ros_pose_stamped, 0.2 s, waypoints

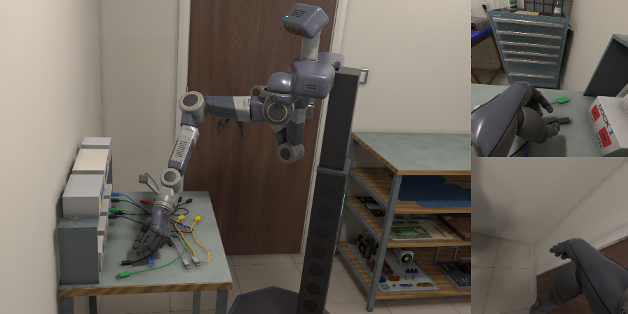R 390 -278 134, 0 0 -100, 100 0 0, 96, tips 15 -12 123, 21 106 124, 4 106 125, -13 107 122, -28 104 102. L 370 656 48, 45 46 -77, 72 -69 1, 11, tips 15 -29 125, 15 -65 125, 6 -44 74, -10 -40 66, -22 -39 60. Base. Camera -224 1760 834, 26 -90 -36, -95 -30 8
right_pose: {position: {x: 0.3901, y: -0.2785, z: 0.1336}, orientation: {x: -0.707, y: -0.707, z: -0.001, w: 0.000}}
right_gripper: {position: 0.0960}
right_thumb: {thumb_x: 0.0149, thumb_y: -0.0120, thumb_z: 0.1231}
right_index: {index_x: 0.0211, index_y: 0.1057, index_z: 0.1242}
right_middle: {middle_x: 0.0040, middle_y: 0.1063, middle_z: 0.1253}
right_ring: {ring_x: -0.0125, ring_y: 0.1067, ring_z: 0.1216}
right_little: {little_x: -0.0282, little_y: 0.1044, little_z: 0.1022}
left_pose: {position: {x: 0.3703, y: 0.6564, z: 0.0477}, orientation: {x: -0.863, y: -0.370, z: -0.317, w: 0.131}}
left_gripper: {position: 0.0105}
left_thumb: {thumb_x: 0.0148, thumb_y: -0.0285, thumb_z: 0.1246}
left_index: {index_x: 0.0152, index_y: -0.0646, index_z: 0.1252}
left_middle: {middle_x: 0.0064, middle_y: -0.0436, middle_z: 0.0745}
left_ring: {ring_x: -0.0096, ring_y: -0.0400, ring_z: 0.0662}
left_little: {little_x: -0.0216, little_y: -0.0389, little_z: 0.0596}
base: {forward: 0.0000, left: 0.0000, turn_left: 0.000}

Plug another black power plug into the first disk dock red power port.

right_pose: {position: {x: 0.3899, y: -0.2788, z: 0.1336}, orientation: {x: -0.707, y: -0.707, z: -0.001, w: 0.001}}
left_pose: {position: {x: 0.3752, y: 0.6615, z: 0.0440}, orientation: {x: -0.872, y: -0.351, z: -0.319, w: 0.124}}
left_gripper: {position: 0.0077}
left_thumb: {thumb_x: 0.0148, thumb_y: -0.0325, thumb_z: 0.1236}
left_index: {index_x: 0.0152, index_y: -0.0626, index_z: 0.1252}
left_middle: {middle_x: 0.0062, middle_y: -0.0440, middle_z: 0.0743}
left_ring: {ring_x: -0.0096, ring_y: -0.0402, ring_z: 0.0663}
left_little: {little_x: -0.0215, little_y: -0.0388, little_z: 0.0597}
base: {forward: 0.0001, left: 0.0000, turn_left: 0.000}
